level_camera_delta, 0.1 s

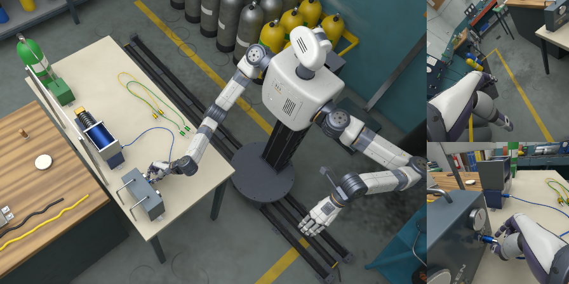R -197 1514 592, -49 77 -42, -65 0 76, 8, tips 15 30 124, 16 63 125, 6 44 74, -10 41 64, -21 39 58. L 451 1249 347, 0 100 0, 75 0 66, 96, tips 15 12 123, 21 -106 124, 4 -106 125, -13 -107 122, -28 -104 102. Base. Camera 1567, 6 88 47, 100 -6 0

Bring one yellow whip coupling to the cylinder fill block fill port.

R501499500500500500507t500495500i499505500m500500500r500500501l500500500 L500500500
